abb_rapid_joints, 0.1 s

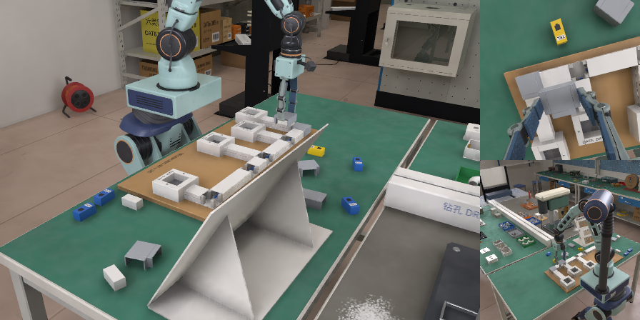R joints -17 17 -1 124 1 39 15, 396 105 112, -1 0 -100, 0 -100 0, 66. Torso joints 333. Base. Camera 976 -1149 613, -46 77 -45, 85 52 2
MoveAbsJ [-17.1,16.8,-1.5,124.3,1.0,39.3,14.7], vmax, fine, tool0;
g_MoveTo 66.5;
Set_torso [333.1];
Set_base [0.0,0.0,0.0];

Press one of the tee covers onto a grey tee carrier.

MoveAbsJ [-11.8,19.8,-3.0,121.8,1.1,38.6,8.0], vmax, fine, tool0;
g_MoveTo 56.3;
Set_base [-0.1,-0.2,0.0];
